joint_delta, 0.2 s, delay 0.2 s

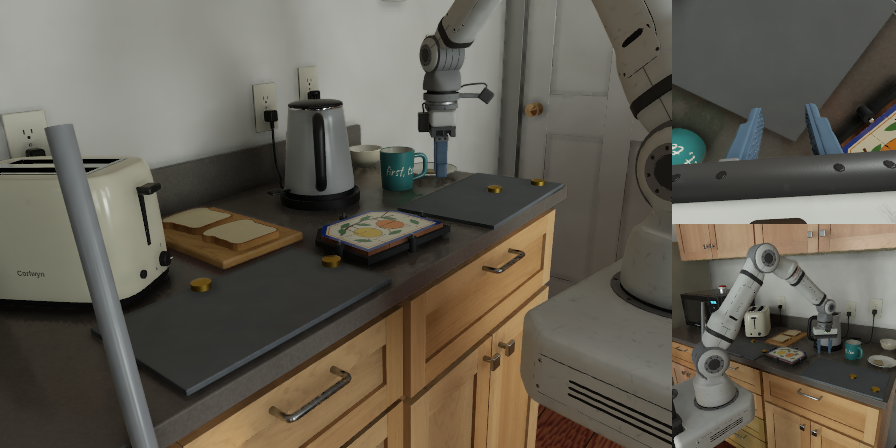R joints 15 30 101 0 49 -61, 577 -140 87, 0 0 -100, -72 69 0, 42. Torso joints 538. Base. Camera -167 722 351, 75 -59 -32, -63 -78 -4

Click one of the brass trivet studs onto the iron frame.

R620551436499511398500 B500500500
